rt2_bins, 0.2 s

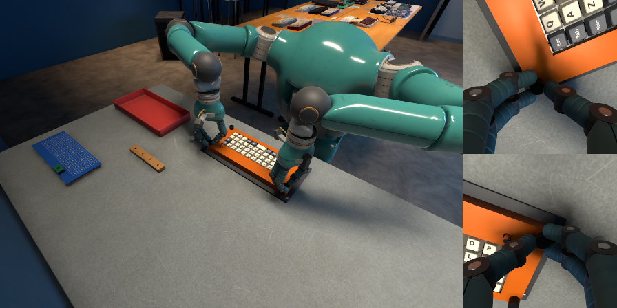R 515 -133 45, 0 -1 -100, 42 -91 1, 6, tips 0 -12 146, 12 11 147, -12 12 147. L 510 139 45, -1 0 -100, -90 43 1, 6, tips 0 12 146, 12 -11 147, -12 -11 147. Base. Camera 887 257 501, -56 -46 -69, -64 76 1

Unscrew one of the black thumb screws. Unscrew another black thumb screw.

0 128 128 128 128 128 135 255 128 130 127 128 127 128 128 126 127 128 127 128 128 128 135 255 128 126 127 128 129 128 128 130 128 128 128 128
